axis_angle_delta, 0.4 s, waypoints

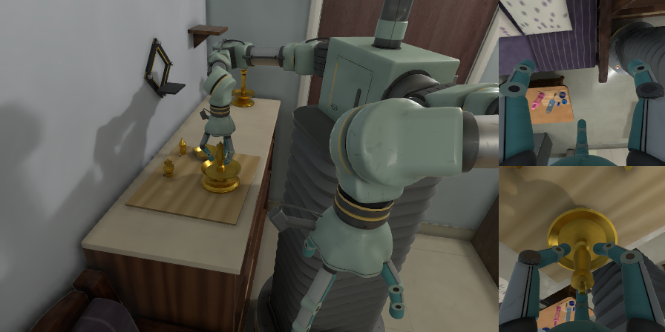R 396 -187 111, 0 0 -100, -100 7 0, 41, tips 0 -28 147, 25 14 147, -24 14 147. L 358 446 253, 0 0 -100, 0 -100 0, 142, tips 0 82 147, 71 -41 147, -71 -41 147. Base. Camera 557 666 624, -25 -81 -53, -96 27 5

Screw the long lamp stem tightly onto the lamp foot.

right position: 0.0 0.0 0.0; rotation: 0.00 0.00 1.00 59.8; gripper: 4.1; index: 0.0 0.0 0.0; middle: 0.0 0.0 0.0
left position: 0.0 0.0 0.0; rotation: 0.58 -0.81 0.04 0.1
base: 0.0 0.0 0.0
